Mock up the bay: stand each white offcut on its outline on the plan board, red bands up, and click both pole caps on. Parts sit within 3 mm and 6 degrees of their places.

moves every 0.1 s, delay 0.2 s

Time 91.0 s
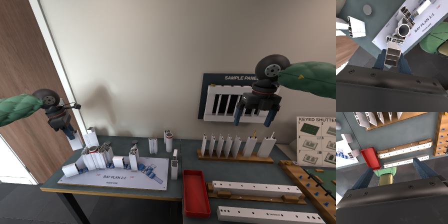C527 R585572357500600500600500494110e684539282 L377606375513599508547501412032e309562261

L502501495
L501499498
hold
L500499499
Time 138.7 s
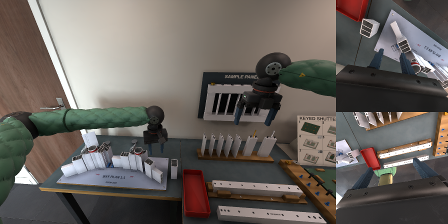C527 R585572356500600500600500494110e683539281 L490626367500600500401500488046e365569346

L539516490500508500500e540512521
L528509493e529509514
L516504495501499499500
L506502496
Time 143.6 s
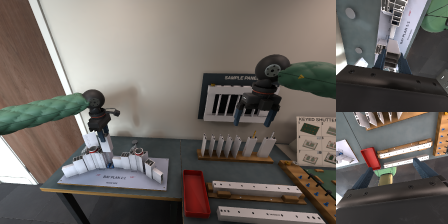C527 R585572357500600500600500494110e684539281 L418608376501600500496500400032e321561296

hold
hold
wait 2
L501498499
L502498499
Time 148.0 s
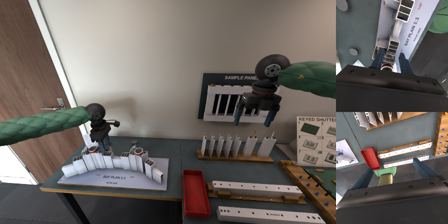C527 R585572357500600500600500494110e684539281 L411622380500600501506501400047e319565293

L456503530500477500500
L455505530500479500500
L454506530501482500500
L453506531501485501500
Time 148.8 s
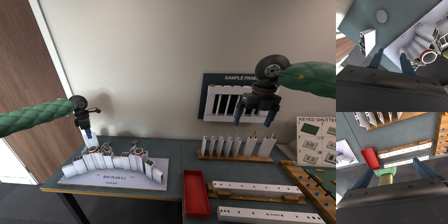C527 R585572357500600500600500494110e684539281 L373624406501600499558499418047e319565292

L471502519
L482500512
L492499505
L499498501
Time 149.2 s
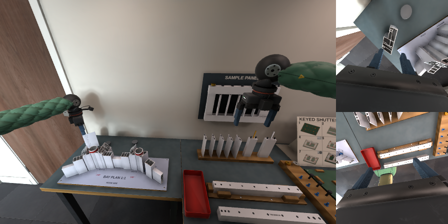C527 R585572357500600500600500494110e684539281 L359627415500600499559499420047e320566294

hold
hold
L501511500500501500500
L501524500e505506509
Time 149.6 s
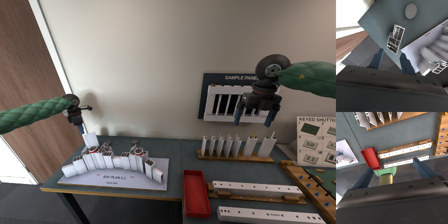C527 R585572357500600500600500494110e684539281 L357627417500600500559500419047e321566295

L501534500e505509508
L501535500e505510508
L501529498e505508509
L501515499e504506506
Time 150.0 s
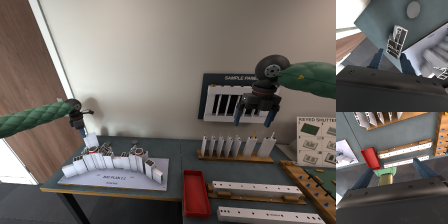C527 R585573357500600500600500494110e684539281 L357636417500600500558500419047e321569296

L501505499
hold
hold
L501498499500500500481
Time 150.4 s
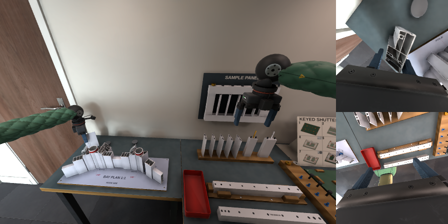C527 R585572357500600500600500494110e684539281 L357645417500600500558500419047e322571296

hold
hold
hold
hold
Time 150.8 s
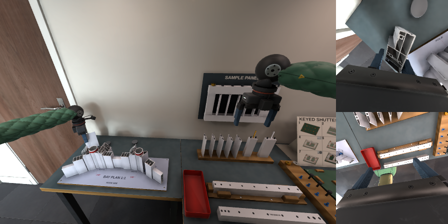C527 R585572357500600500600500494110e684539281 L357645417500600500558500419034e322571297

hold
L501498499500500500492
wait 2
L502485498500502500500
L504472497500505500500
L509460496501513500500
L516455494501522500500
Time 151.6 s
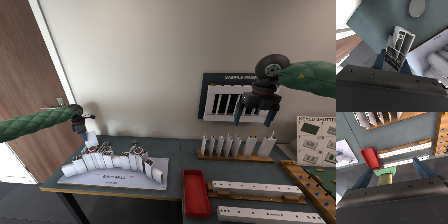C527 R585572357500600500600500494110e684539281 L357642417500600500557500418033e322570296

L521457492500529500500e503489507
L524463492500533500500
L528467491500537500500
L529472489500538500500
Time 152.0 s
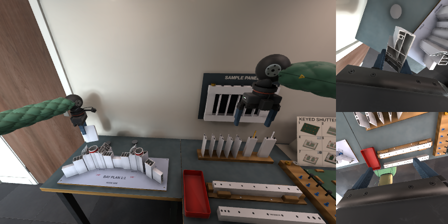C527 R585572357500600500600500494110e684539281 L364625415500600500524500403033e321566295

L530474489500539500500
L532476488500539500500e505494512
L533478488500539500500e507493512
L534480488500538500500e507495513
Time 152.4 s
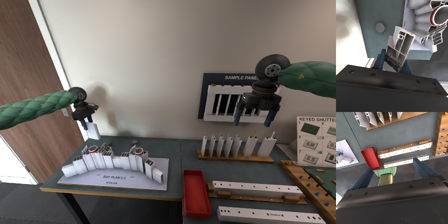C527 R585572357500600500600500494110e684539281 L376614411500600500468500405033e321564296

L535482487499537500500e508496514
L537483486500538500500
L538484486500538500500
L539484486500536500500
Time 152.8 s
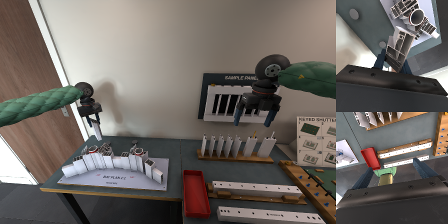C527 R585573357500600500600500494110e684539281 L391606406500600500422500438033e322561299

L541485486500535499500
L541487485499534499500e512495519
L543489484499532500500
L545489483500531500500
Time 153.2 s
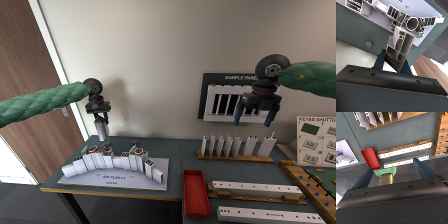C527 R585572357500600500600500494110e684539281 L410600399500600500400500494033e326559306

L549490482500529500500
L551492482500527500500
L552494482500523500500e522497529
L554496481500520499500e526495531
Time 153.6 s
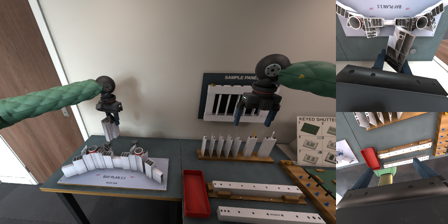C527 R585572357500600500600500494110e684539281 L428596393500600500406500533033e331558312

L555498480500516499500
L557501479500512500500
L559506478500507500500
L556511479e536505534
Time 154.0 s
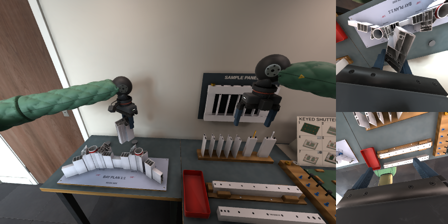C527 R585572357500600500600500494110e684539281 L452596386500600500418500558033e340556324

L548517483500498499500e533507529
L537521486500496500500e529509524
L521520491e516511514
L508514495e509509507
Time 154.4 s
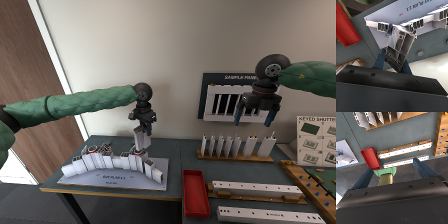C527 R585573356500600500600500494110e683539281 L476604377500600500419499559033e356559340

L500507498500499499500e502507502
hold
hold
hold
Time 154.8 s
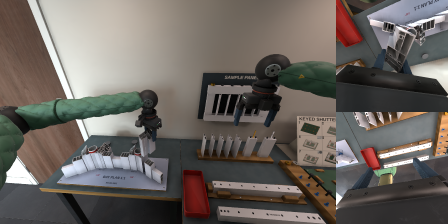C527 R585573356500600500600500494110e683539281 L478608376500600500418500558033e357561341

hold
hold
L498499500
L497499500
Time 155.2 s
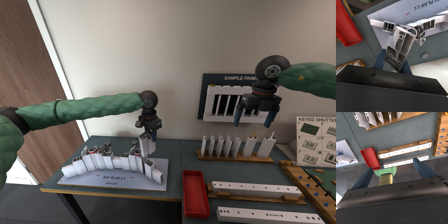C527 R585573356500600500600500494110e684539281 L478609377500600500418500558033e357561341

hold
hold
hold
L499507498499500500500
L499516498
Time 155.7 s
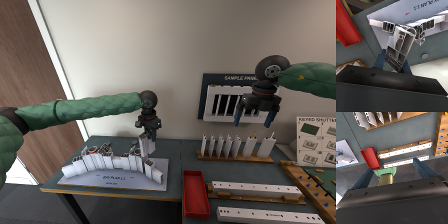C527 R585573356500600500600500494110e684539281 L478609377500600500418500558033e357561340

L498521500
L497522501
L497526499
L499530498e504513502
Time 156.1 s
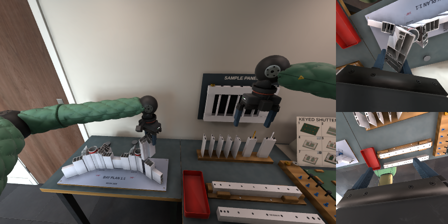C527 R585573356500600500600500494110e684539281 L477617377500600499418501558033e357566340

L499538498
L499542499
L499534499500500500500
L499525498
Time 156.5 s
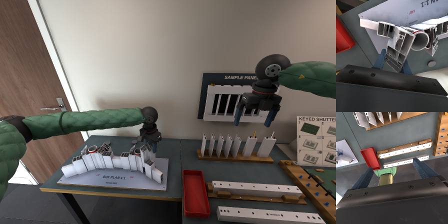C527 R585573356500600500600500494110e683539281 L477631377500600499418501558033e357570340

L499517498
L499512498
L499505499
hold
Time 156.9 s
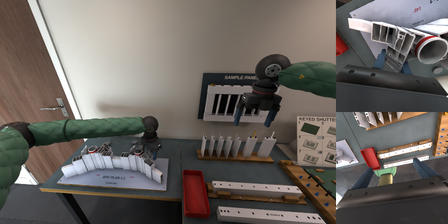C527 R585573356500600500600500494110e684539281 L477642376500600499418500558033e357577340

hold
L499499499500500500510
L499499499500500500509
hold
hold
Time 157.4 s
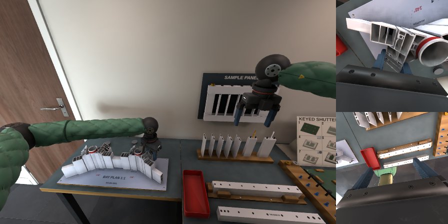C527 R585573357500600500600500494110e684539281 L477642376500600499418500558033e357577340

hold
L500499499
hold
hold
hold
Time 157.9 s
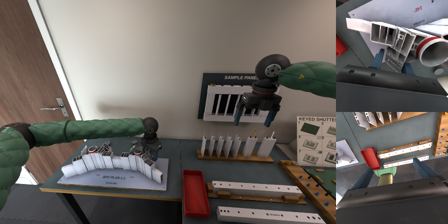C527 R585573356500600500600500494110e684539281 L477643376500600499418500558042e357577340

L499487499
L499473499
L499458500e501481503
L498449500500499500515e501476503
L496450503500494500500e501479502
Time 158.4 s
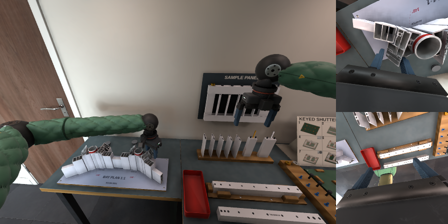C527 R585573356500600500600500494110e684539281 L477635376500600499418500558042e357575340

L493463507500486500500e501486501
L487479515500474500500e499492499
L482493522500465500500e497499497
Re498501505 L479504525500462500500e495504496
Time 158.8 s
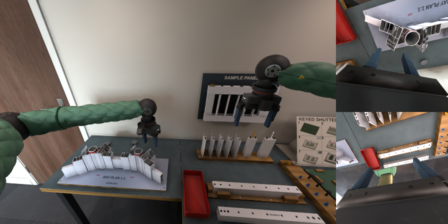C527 R585573357500600500600500494110e683539281 L475617379500600500411500545057e356566340

L478511527500462500500e495506496
L477516528500463500500e497511497
L477516529501466500500e497510497
L476522530501468501500e498511498
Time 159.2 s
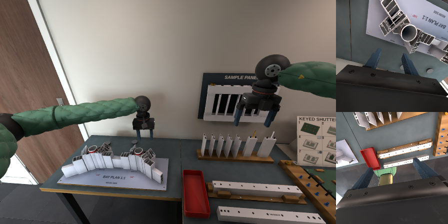C527 R585572356500600500600500494110e684539281 L466621392501600499402500483057e352566336

L475525531500470501500e501514500
L473527533500474500500e501512500
L472529534501478500500e503515501
L472531536501483500500e505515503
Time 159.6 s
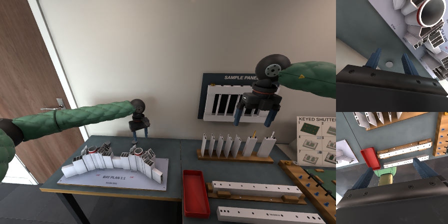C527 R585573356500600500600500494110e684539281 L456630404500600499417499445057e351570335

L471534537501487500500
L472533535501493500500
L475530532
L481523524501501500500
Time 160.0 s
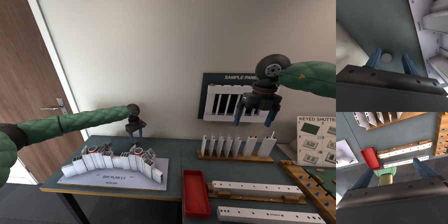C527 R585572356500600500600500494110e684539281 L444645420500600499432500426057e351575334

L488515515501502500500
L494505507501502500500
hold
hold
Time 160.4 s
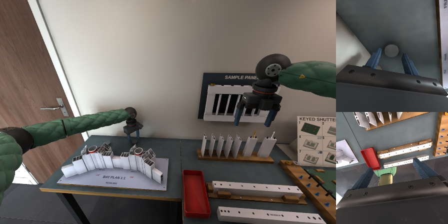C527 R585572356500600500600500494110e684539280 L436654430500600500432500427057e353580335

L500499499
hold
L500499499
hold
L501499499
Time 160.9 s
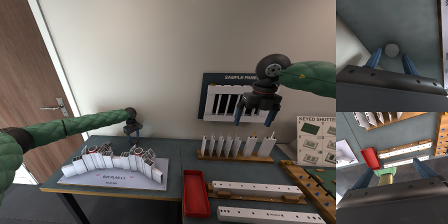C527 R585572356500600500600500494110e684539281 L436654430500600500431500427057e353580335

hold
hold
hold
L499506499
L499513499
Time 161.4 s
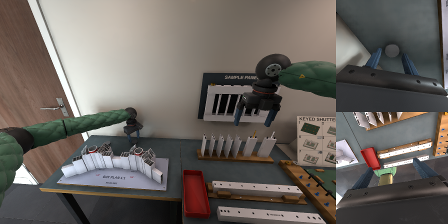C527 R585572356500600500600500494110e684539281 L437655430500600500431500427057e353580336

L499513499
L500508499
L500504499e507500506
Le506499505
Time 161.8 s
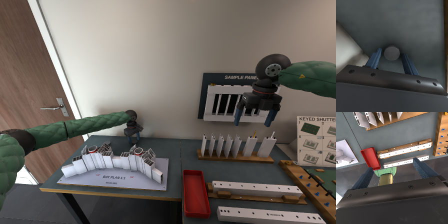C527 R585572356500600500600500494110e684539281 L437659430500600500431500427057e354582336

hold
L500498499500500500460
L499498499500500500460
L499498500500500500460
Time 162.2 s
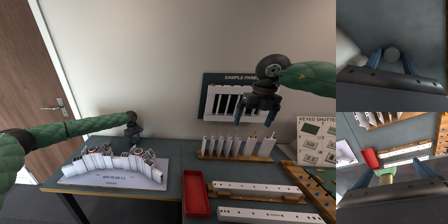C527 R585573356500600500600500494110e684539281 L437661430500600500431500427057e354582336

L500499499500500500460
L500499499500500500490
L500499499500500500490
L499499499500500500490
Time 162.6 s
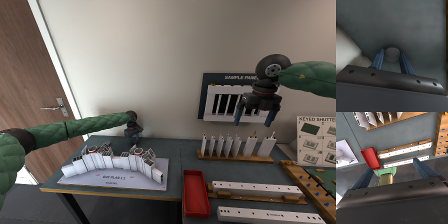C527 R585573356500600500600500494110e684539281 L437660430500600500431500427042e354582336

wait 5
L500486499
L501471498
L502456494
L504448488
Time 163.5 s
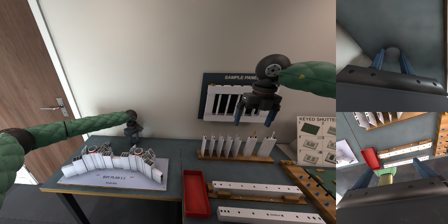C527 R585573356500600500600500494110e684539280 L437657430500600500431500427042e354581336

L507445480e496481499
L511447471e495478498
L515455462
L518462455
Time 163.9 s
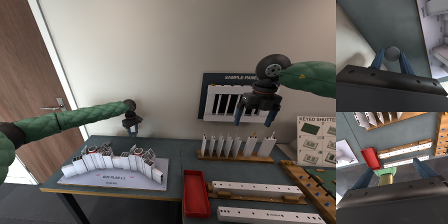C527 R585572356500600500600500494110e684539281 L439635423500600500431500427042e350573334

L521473449
L522481445
L523488442e496498496
L523493442e498499498
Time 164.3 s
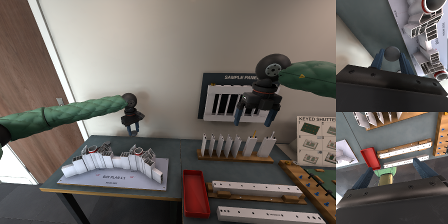C527 R585572356500600500600500494110e684539281 L447621404500600501431500427042e345567330

L521498447
L518501454
L513501468
L508501479
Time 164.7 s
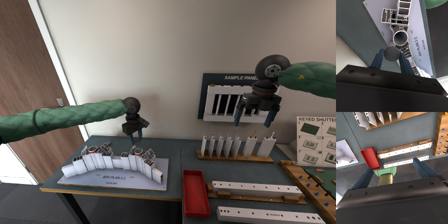C527 R585573357500600500600500494110e684539281 L457619382500600501431500427042e343566328

L504500490
L501499496
Le503498503
hold
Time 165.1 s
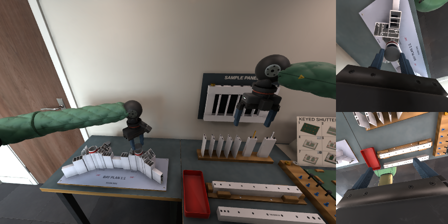C527 R585573357500600500600500494110e684539281 L460619374500600500431500427042e343567328

hold
L499507499
L499514499
L499513499
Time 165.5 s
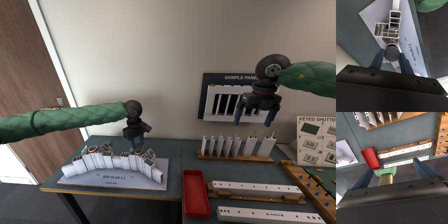C527 R585572357500600500600500494110e684539281 L460620374500600500431500427042e343566328

L499508500
L500506500
L500506499
L500506499
